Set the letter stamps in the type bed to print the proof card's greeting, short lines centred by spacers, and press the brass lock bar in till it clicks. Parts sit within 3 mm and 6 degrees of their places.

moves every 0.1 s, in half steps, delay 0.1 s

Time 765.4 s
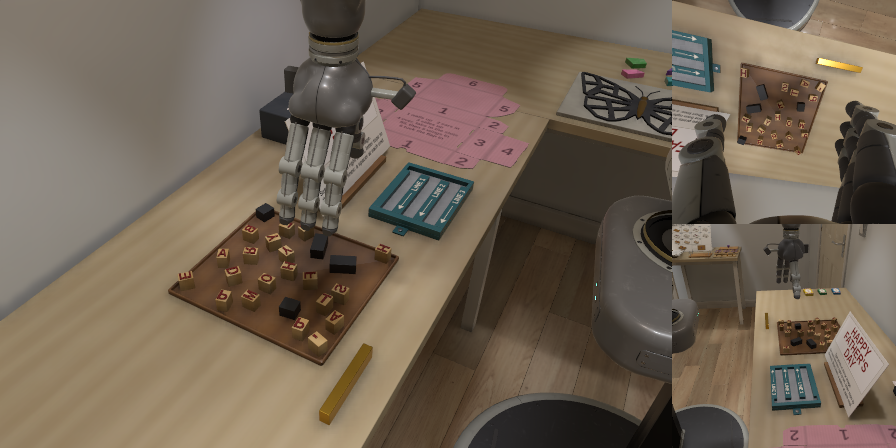C539 R499613417500600500464500407152t500408676i530590678m500590678r470590678e589506403

hold
Ri500503499r500503499
Ri500513494r500513494
Ri500520490r500520490
Ri500528483r500528483
Ri500522485r500522485
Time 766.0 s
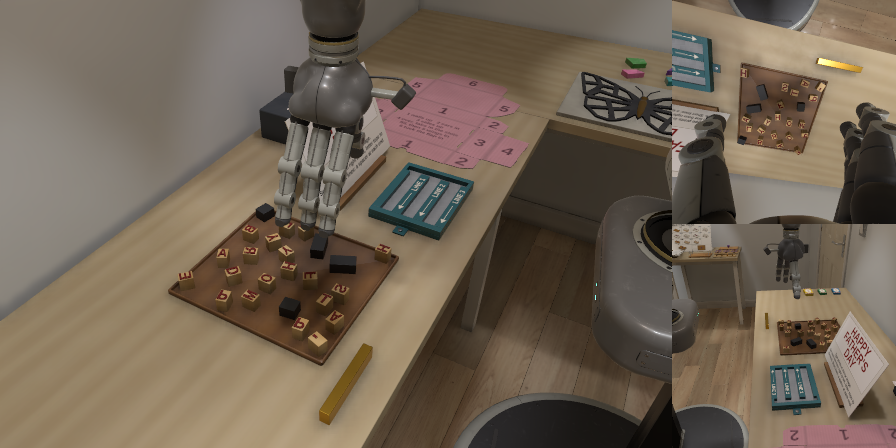C539 R499613417500600500464500407152t500408676i530611668m500590678r470611668e589506403

Ri500512491r500512491
Ri500506495r500506495
Ri500503497r500503497
Rt500501500m500499500
R500500500500502500500t500509500m500491500
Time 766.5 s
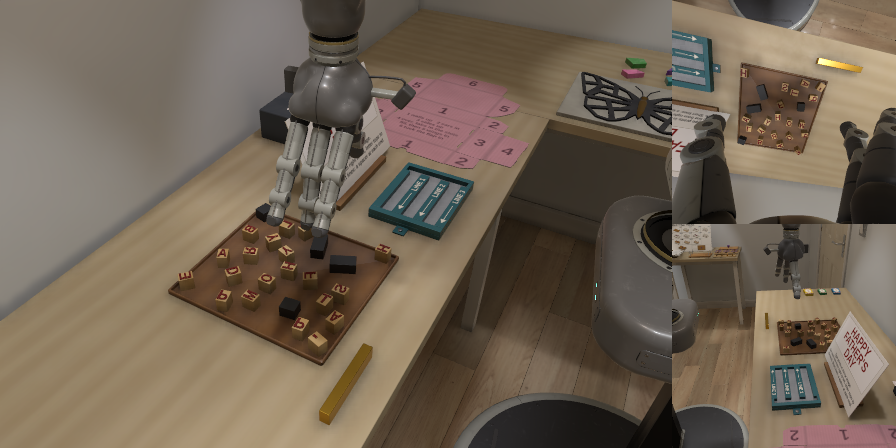C539 R499613417500600500464500407152t500407676i530623659m500590678r470623659e589506403

R500502500500506500500t500512500m500488500
R498504499500516500500t500511499m500489499
R495506496500526500500t500509499m500490499
R493508496499538502500t500507500m500489500
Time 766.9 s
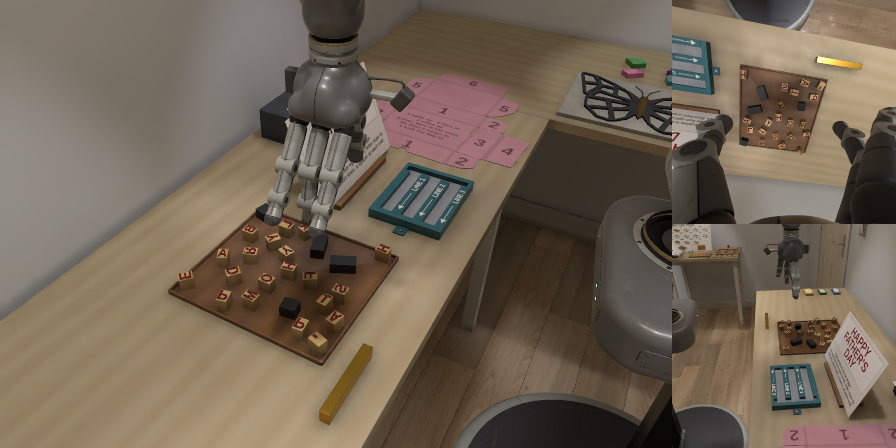C539 R499614417500600500458500409136t500418676i530621660m500578678r470621660e589506403

R493510496497546501500t500507500m500488500
R494512494497548501500t500507500m500488500
R494514494499550502500t500507500m500488500
R494516494500550500500t500508500m500488500
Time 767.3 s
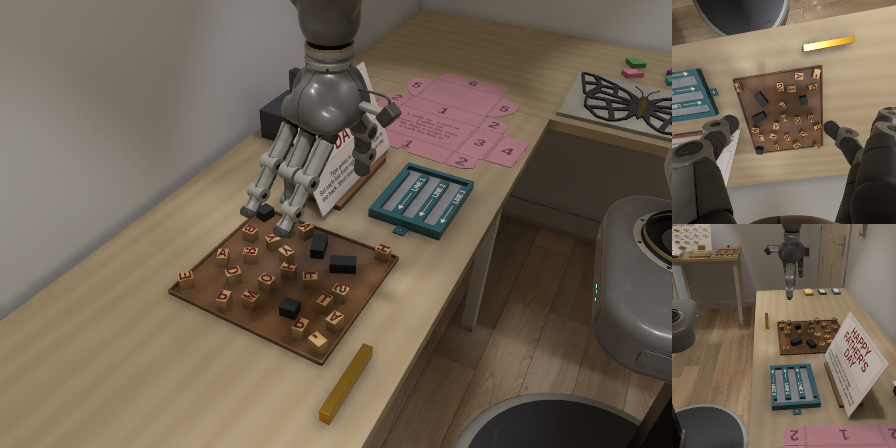C539 R497616416499600499431499428114t500427676i530621660m500564678r470621660e587507403

R494518494498550499500t500508500m500488500
R491520495499550502500t500509500m500488498
R494520494499548502500t500509499m500488492
R494520494499548502500t500510500m500488487
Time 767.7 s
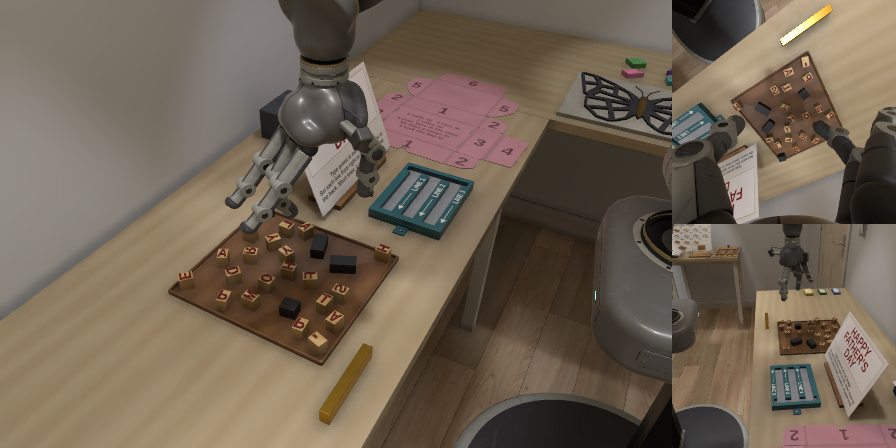C539 R495620415498600499407498464088t500436676i530621660m500548677r470621660e584508402

R493522496499550502500t500510500m500488485
R494522494499550502500t500510500m500489490
R492522493501550503500t500509498m500489495
R492524493501550503500t500511491m500491499
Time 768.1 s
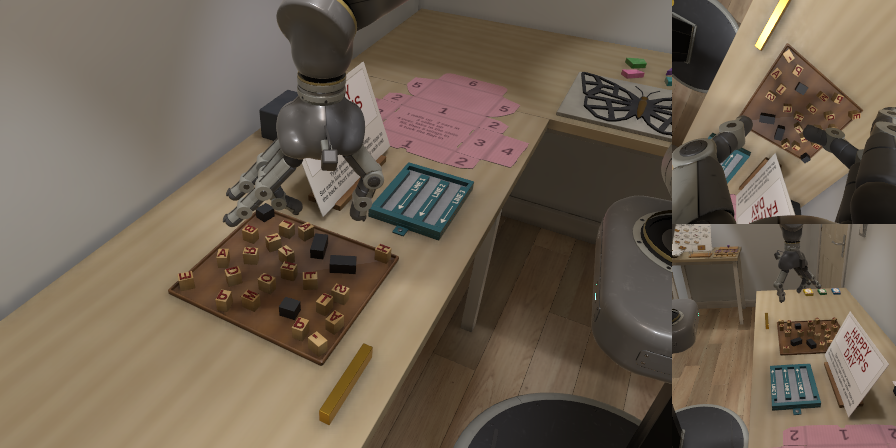C539 R494625414497600500400497497064t500446676i530621660m500533662r470621660e582509401

R494526494499550502500t500512486m500494499
R493526496499550502500t500512484m500495499
R494524494501550503500t500511489
R494524494501548503500t500509494
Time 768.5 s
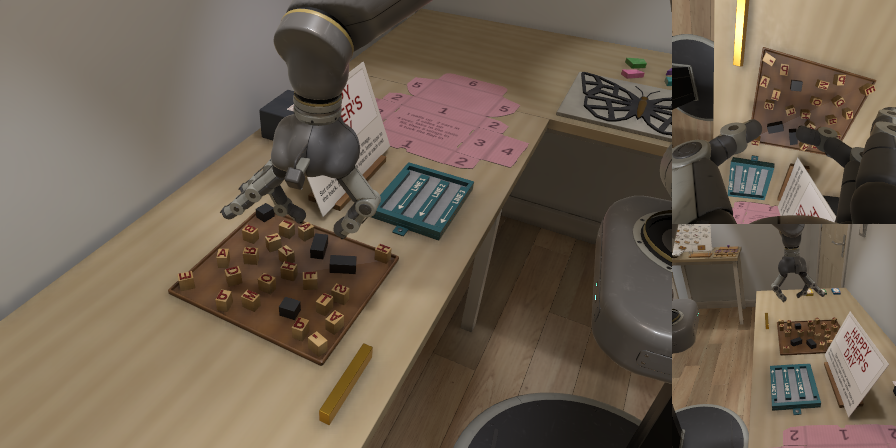C539 R492630412496600501407496536040t500461663i530621660m500524660r470621660e579510400

R494526494501548503500t500507498m500499500
R491526495502550501500t500506500
R492524493500550500500t500506501
R492522493501550503500t500504500i500503497m500496499r500503497
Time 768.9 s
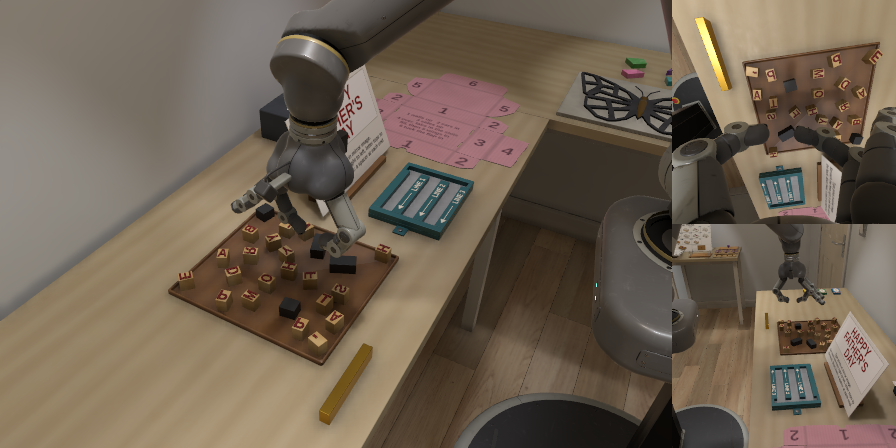C539 R491636411496600504427495568029t500471657i530621660m500523660r470621660e574512397

R494522494501550503500t500510496i500500499m500485492r500500499
R494522494502550501500t500502499i500503497m500495498r500503497
R491522495502550501500t500508497i500501499m500489495r500501499
R492520493502550501500t500498503i500506494m500509505r500506494
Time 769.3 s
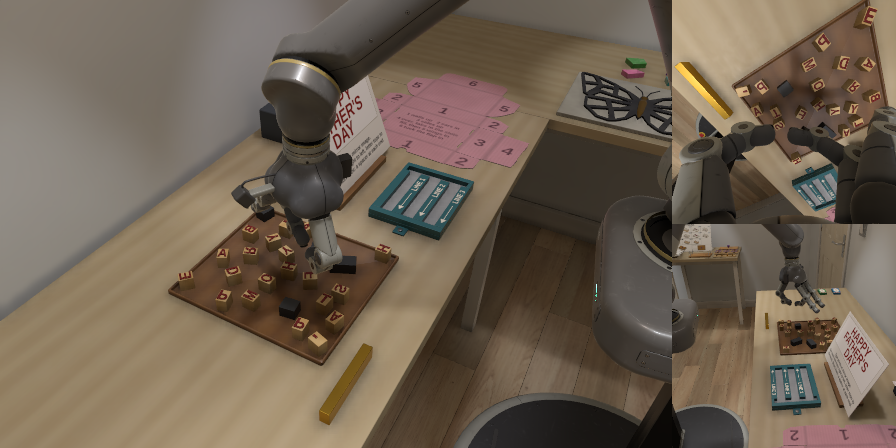C539 R489641410498600506458493591012t500478655i530618663m500513655r470618663e570514394

R493518496502550501500t500498502
R491518495502548501500
R492516493502548501500
R492514493502550501500
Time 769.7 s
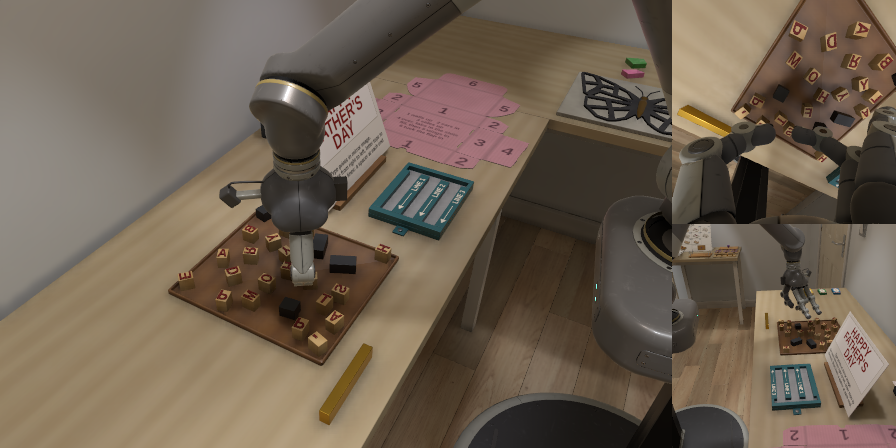C539 R487646409500600508501492600021t500477658i530619662m500521660r470619662e564518388

R494512494500548500500
R495510496500538500500
R494508498502528501500
R497506497502516501500
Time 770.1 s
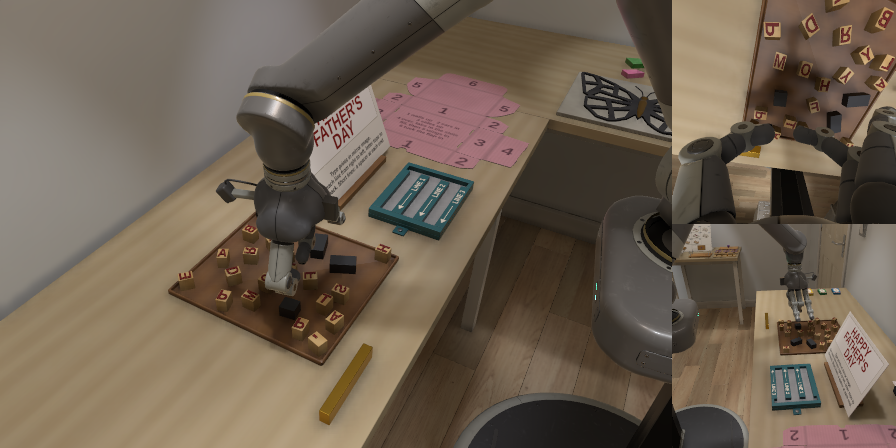C539 R486648407503600508531492595022t500476658i530619662m500522660r470619662e561521386

R500504500500506500500
R502502501
hold
hold
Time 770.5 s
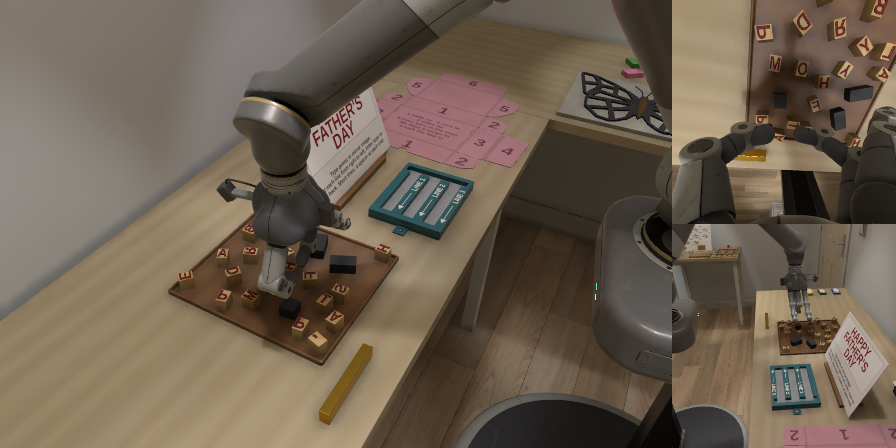C539 R485649407504600508538491592022t500476658i530619662m500522660r470619662e560521385

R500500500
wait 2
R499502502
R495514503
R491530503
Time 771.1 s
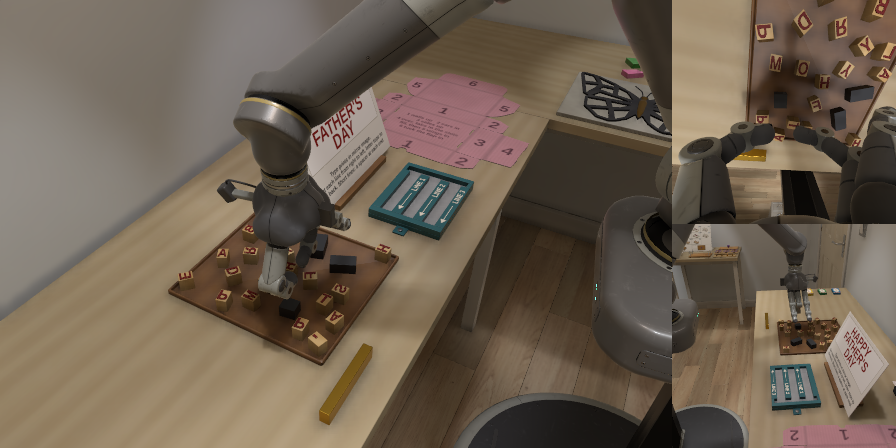C539 R485649407503600508538491592022t500476658i530619662m500522660r470619662e560521385

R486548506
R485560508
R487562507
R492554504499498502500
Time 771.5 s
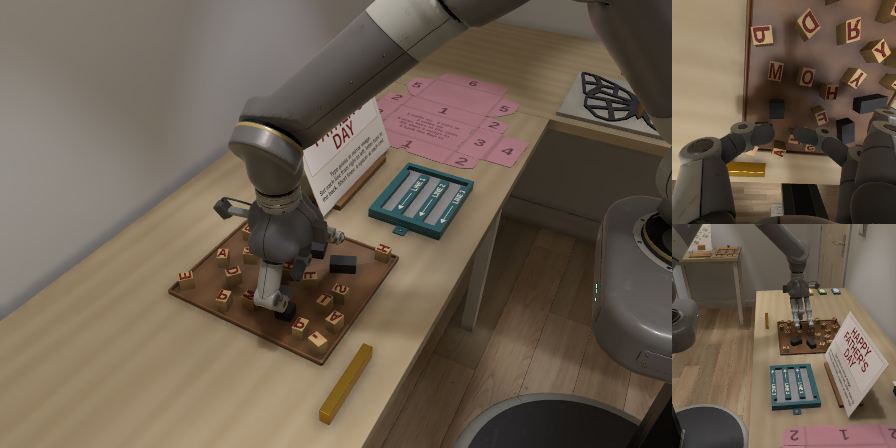C539 R482659408504600508538491592022t500476658i530619662m500522660r470619662e554527385

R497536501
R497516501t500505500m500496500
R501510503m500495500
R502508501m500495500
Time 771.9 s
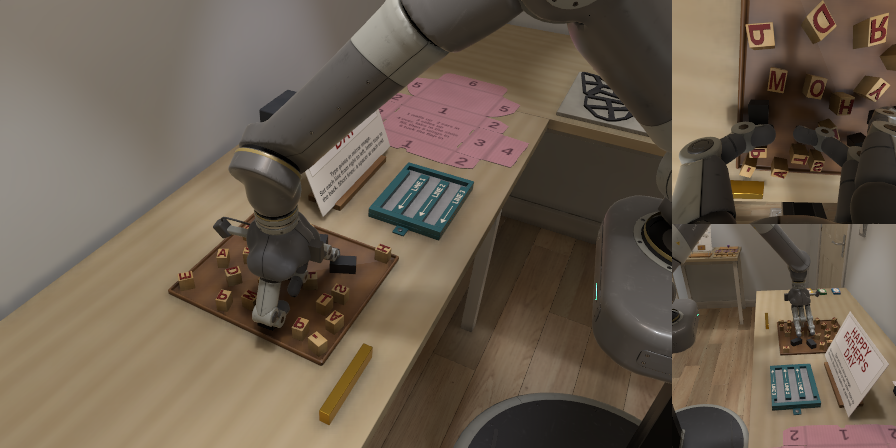C539 R481667409503600508537492593020t500478656i530619662m500521660r470619662e549531385

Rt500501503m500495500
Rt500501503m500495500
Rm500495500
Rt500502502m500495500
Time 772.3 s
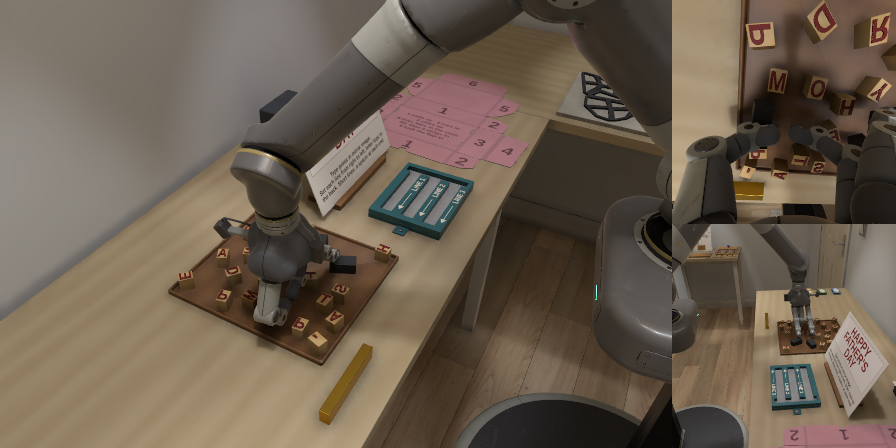C539 R481667409502600507537492593007t500484656i530619662m500514660r470619662e550531385

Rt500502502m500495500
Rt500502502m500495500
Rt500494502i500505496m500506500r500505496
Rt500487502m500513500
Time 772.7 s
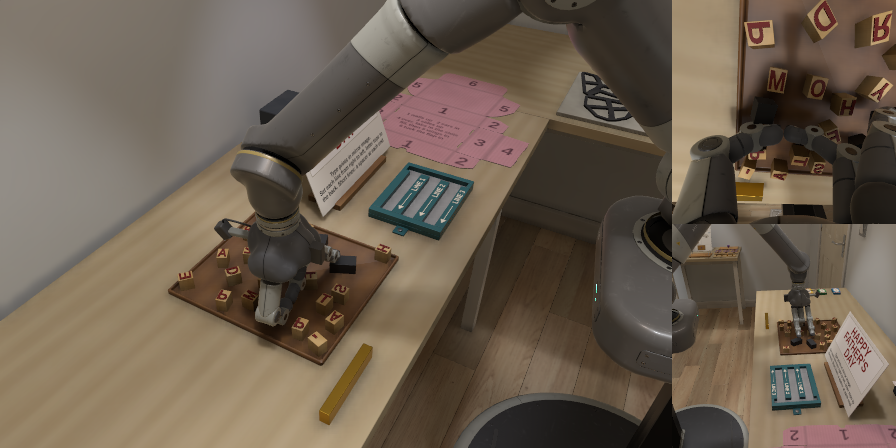C539 R481668409503600508537492593000t500487657i530619662m500509660r470619662e549531385

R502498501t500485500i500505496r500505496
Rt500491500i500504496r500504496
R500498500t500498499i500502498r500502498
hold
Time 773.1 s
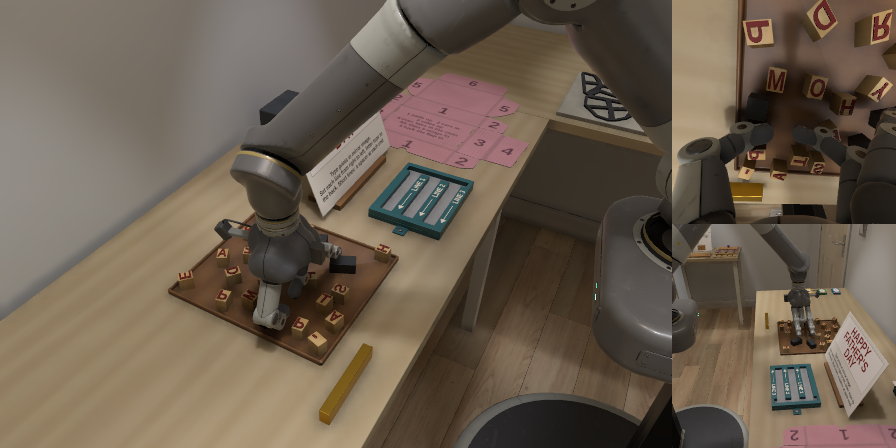C539 R482668409503600508537492593024t500474658i530623658m500521660r470623658e549531385

R500498500t500502500
R500488500
R500476500
R500460500
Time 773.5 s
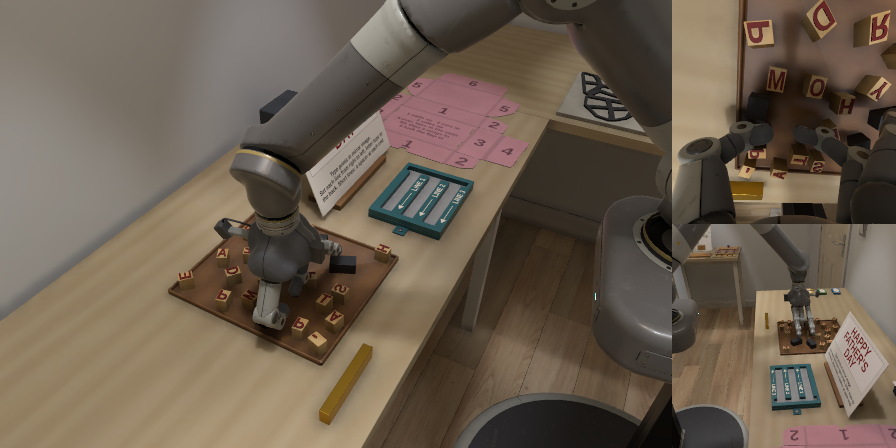C539 R481666409503600508537492593023t500475658i530624657m500522660r470624657e551530385

R503450499
R508456496
R514468496501500498500
R516484497
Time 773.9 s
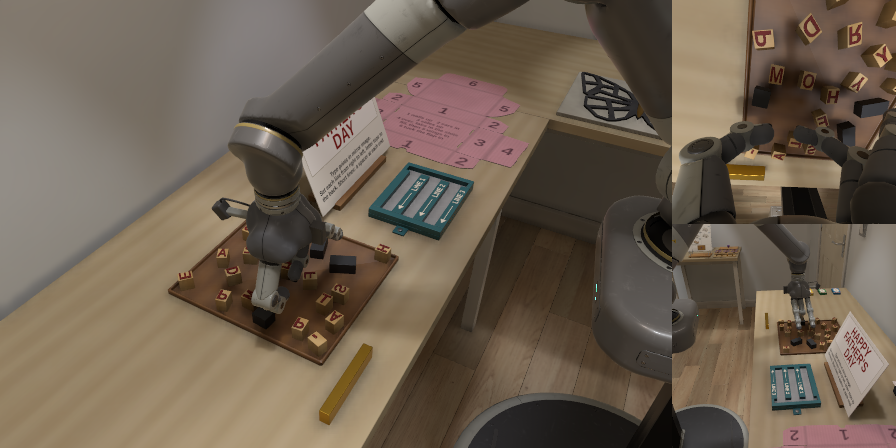C539 R483656408503600508537492593023t500476658i530624657m500522660r470624657e556525385

R514494494501502498500
R509500497
hold
hold
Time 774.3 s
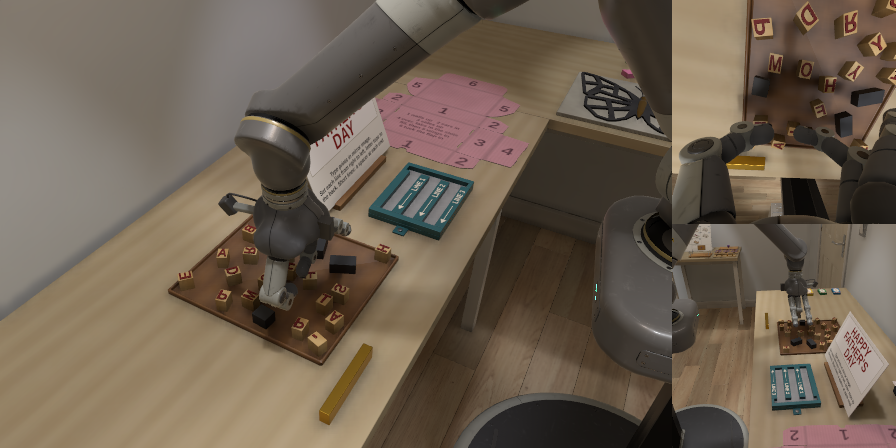C539 R485655407504600508537491592023t500476658i530624657m500522660r470624657e557524384

R500500500
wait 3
R494502498500502500500
R487504496500506500500
R477512495500512500500
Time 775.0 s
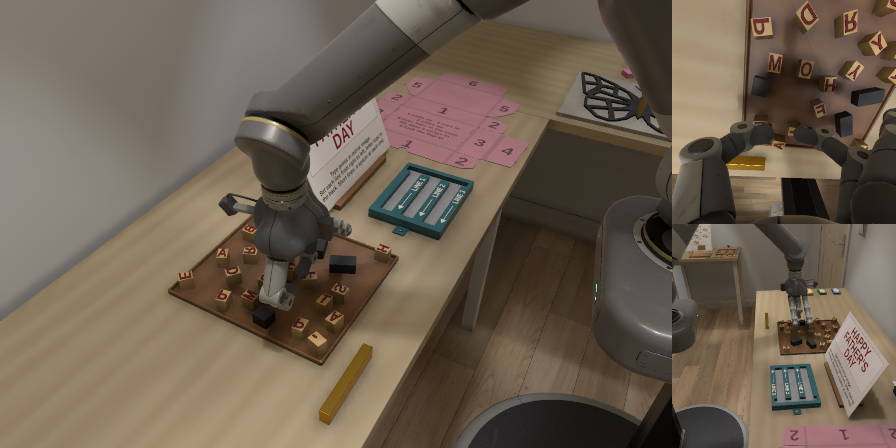C539 R485655407504600508538491592023t500476658i530624657m500522660r470624657e557524384

R469518492500516500500
R465524491499518502500
R464530488499518502500
R468532490499518502500
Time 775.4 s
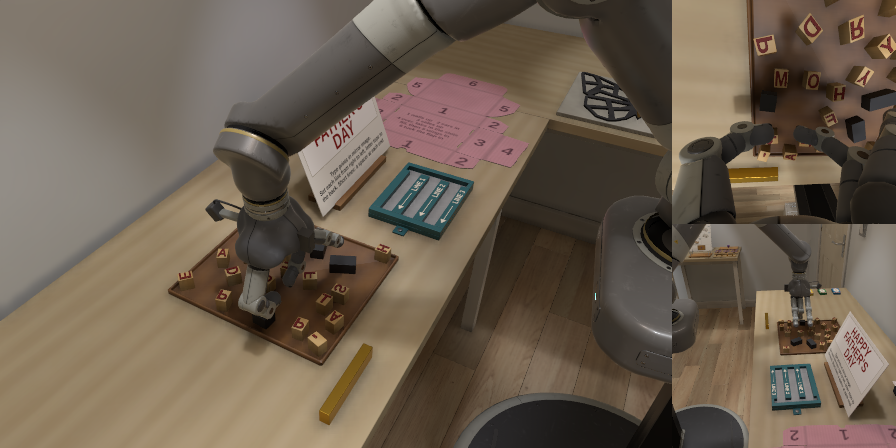C539 R478659406505600508548491587023t500476658i530624657m500522660r470624657e551530382

R471534493501514503500
R482530496500508500500
R492524498500504500500
R496514501
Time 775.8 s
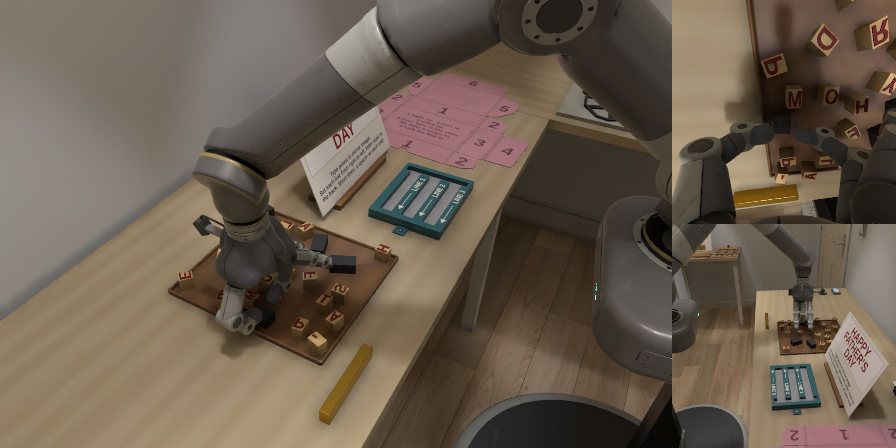C539 R472666404506600507557491582023t500476658i530624657m500522660r470624657e545537381

R497506501t500504500m500495500
Rt500505500
R503500499m500495500
R503500499t500500499i500499501m500498498r500499501
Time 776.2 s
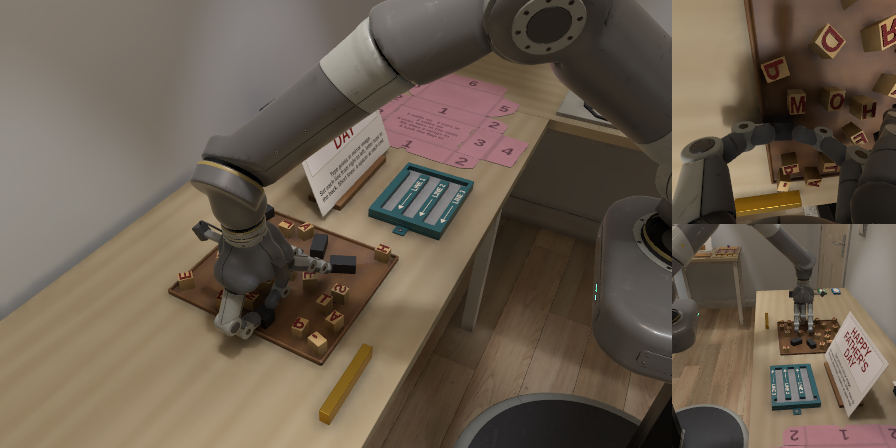C539 R472668404505600508558491581019t500478658i530624657m500520661r470624657e544538380

Rt500501498i500494505m500496497r500494505
Ri500493506r500493506
Rt500503499i500492506m500495498r500492506
Ri500492506r500492506
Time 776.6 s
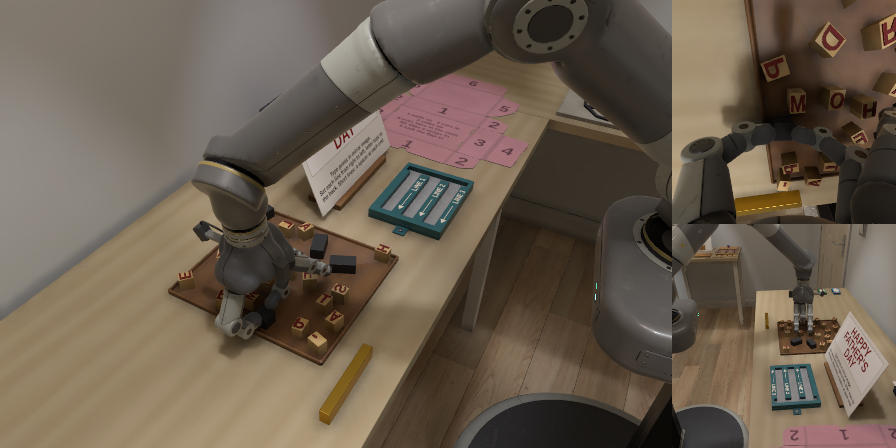C539 R472668404505600508558491581019t500477658i530619662m500519660r470619662e544538380

Ri500492506r500492506
R500498500i500492505r500492505
R500486500
R500470500i500495503r500496503
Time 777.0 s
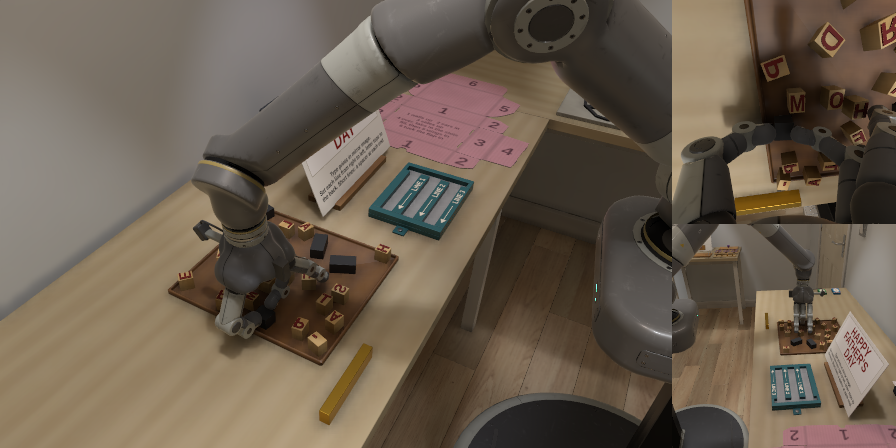C539 R472668404505600508558491581017t500478658i530611668m500518659r470611668e544538380

R502446501i500497502r500497502
R503432503500502500500
R514440517500512500500
R526456536501520498500
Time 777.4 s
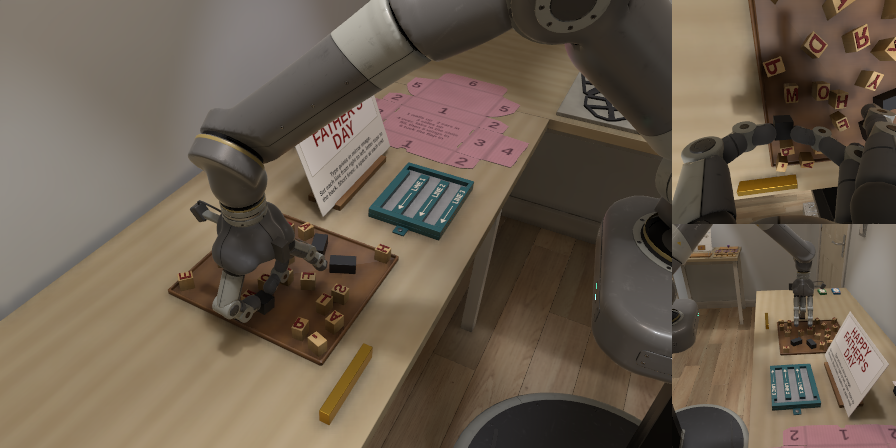C539 R473656404505600507559491580017t500478658i530606671m500518660r470605671e550531381

R544476560503534497500
R559492580504546495500
R568500591504552493500
R570500596502556492500
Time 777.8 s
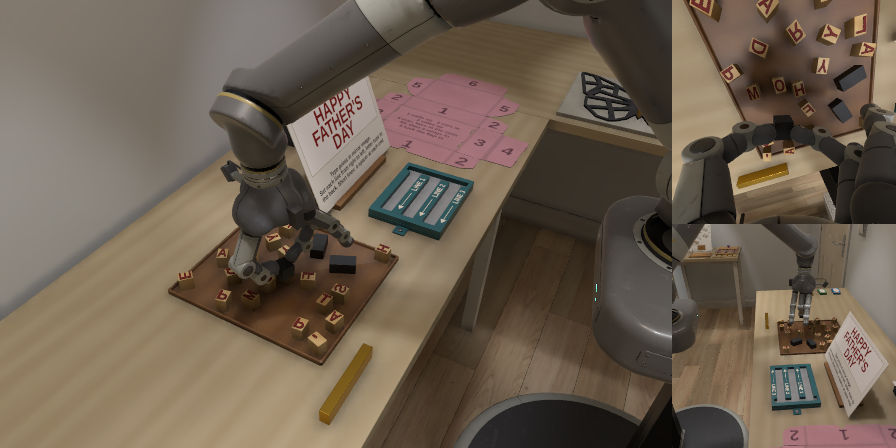C539 R484651419509599507580488559017t500478658i530606671m500518660r470605671e553527384

R570500596502556494500
R572500598502556492500
R572500596502556492500
R570502596501554492500
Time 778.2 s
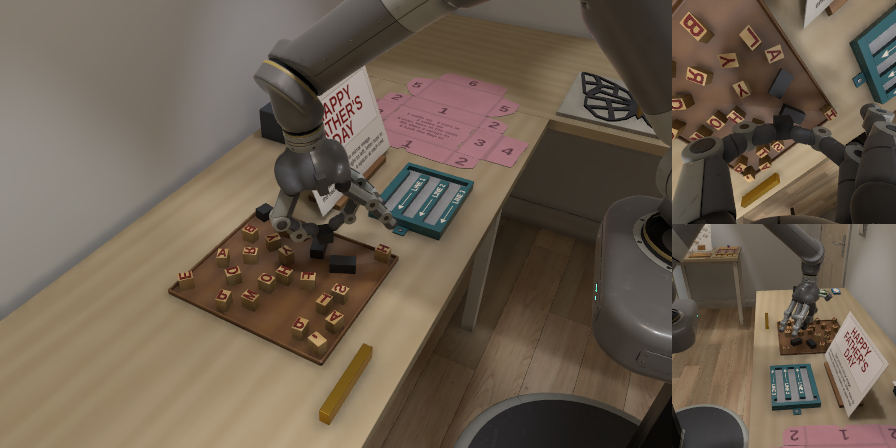C539 R498651438516599504595484525017t500478658i530606671m500518660r470605671e554527389

R572506598501554492500
R572510598501556492500
R571518594500554494500
R566524588500550494500
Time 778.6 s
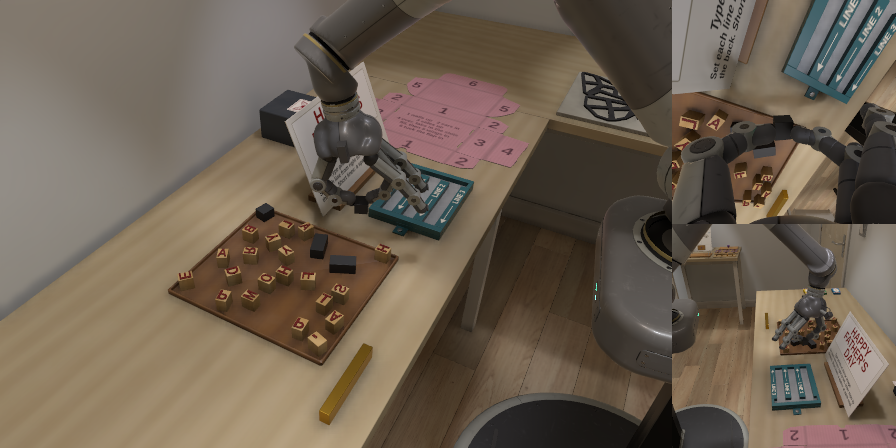C539 R514653459521598496596478483017t500478658i530606671m500518660r470605671e550529399

R553526571497540495500
R536524551499528497500
R521520526501514498500
R508514509
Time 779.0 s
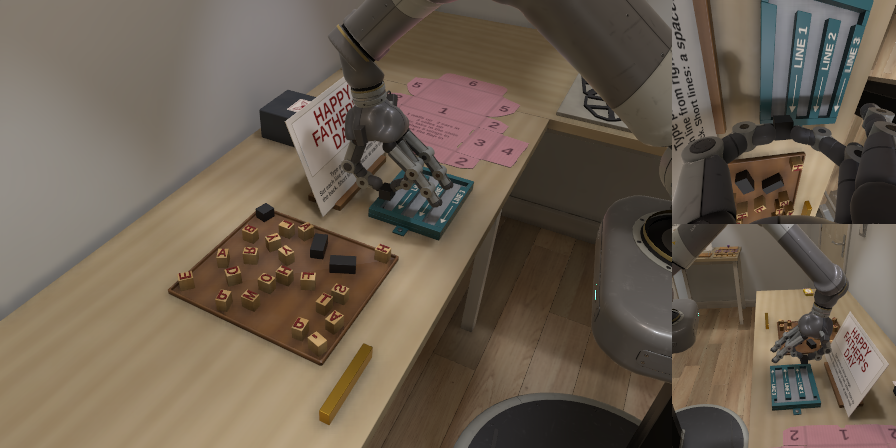C539 R526659475522597487585474453017t500478658i530606671m500518660r470605671e546536411

hold
R500502500500500500500
hold
hold
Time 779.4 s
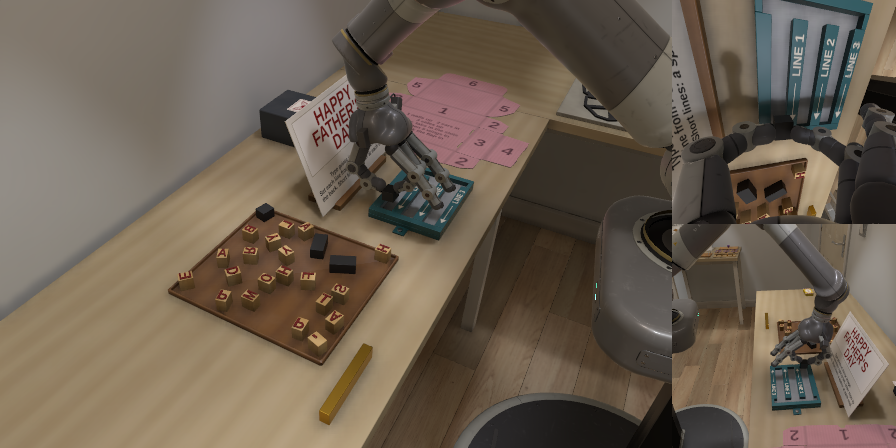C539 R526660476522597487584474453017t500478658i530606671m500518660r470605671e545537411

R498500499
hold
hold
Rt500503498m500497499
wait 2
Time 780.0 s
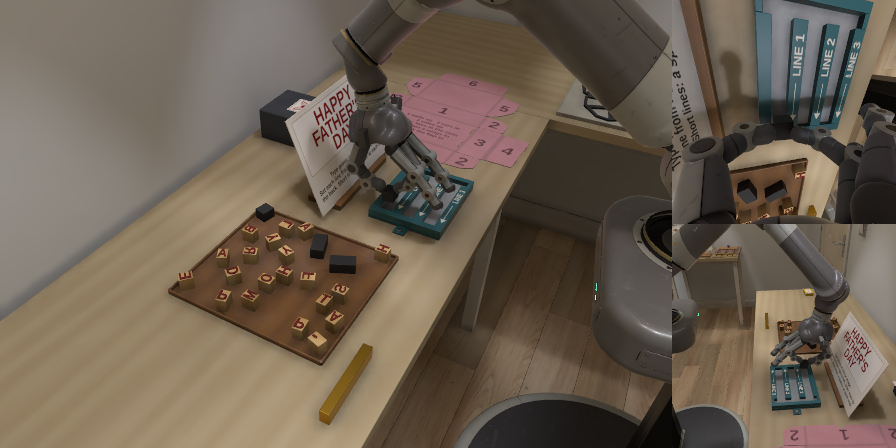C539 R526660476522597487584474453017t500478658i530606671m500519660r470605671e545537411

R499502502499502497500
R499506502497502495500
R499510502
R502512501
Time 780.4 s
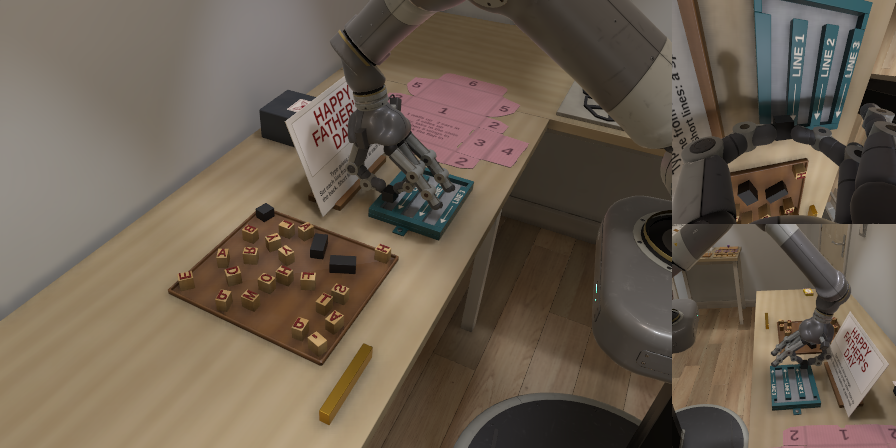C539 R526661476524596486583472452017t500479657i530606671m500519660r470605671e544538412

R501512503
R499508502
R497504501
R497500501501500503500
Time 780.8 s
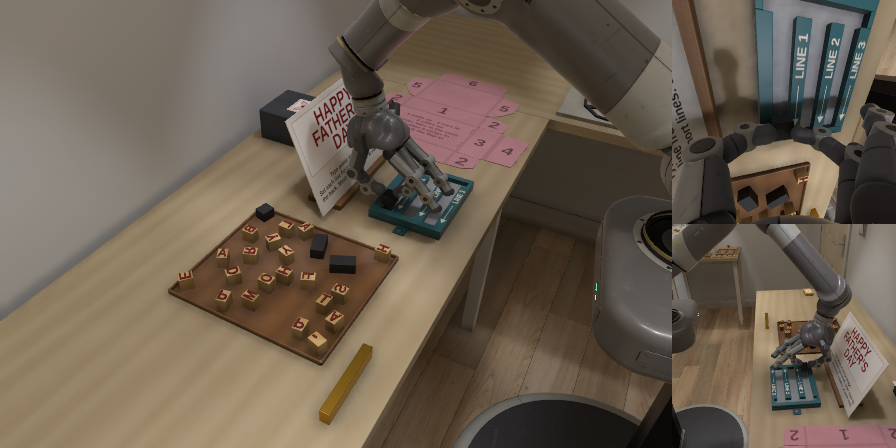C539 R526663476524596486583472452017t500479657i530606671m500519660r470605671e543540413

R500500500504500508500e511484497
R503502499507500511500
R505504497507500511500
R503504497507500511500
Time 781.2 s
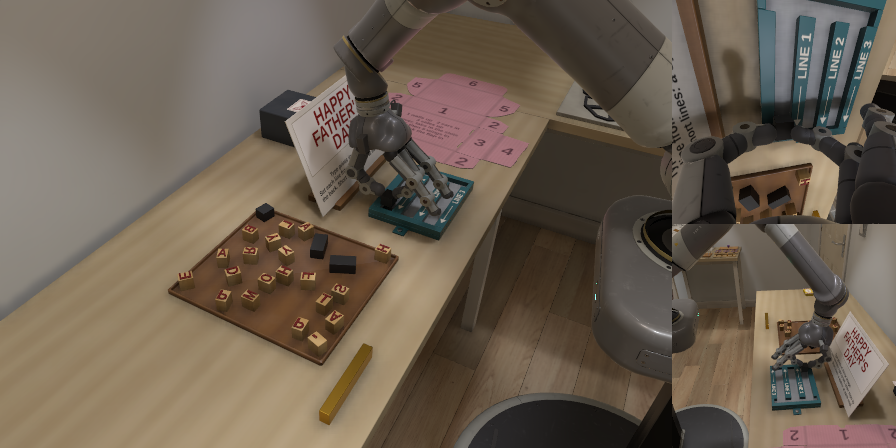C539 R526664476519598489585478452017t500479657i530605671m500519660r470605671e545536412

R503506497507500513500
R502506494507500513500
R500508494507500511500t500501500m500495498
R499506496506500508500
